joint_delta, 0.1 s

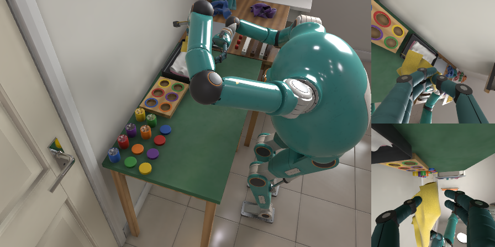R joints 32 49 1 121 109 -59 -139, 440 -115 140, 18 96 -22, -98 19 0, 44, tips 0 -31 145, 12 30 147, -12 30 146. L joints 133 69 -73 111 -75 55 18, 505 -9 336, 35 -62 -71, 35 -61 71, 0, tips 0 2 143, 12 -1 144, -12 -3 146. Torso joints 387. Base. Camera 181 1010 1009, 21 -62 -76, -94 -33 1

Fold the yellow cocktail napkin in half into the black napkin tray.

R498501492521461537539501t500499500i500501500m500500500 L539493461520433500629500t500474482i500520488m500523486 B500500500
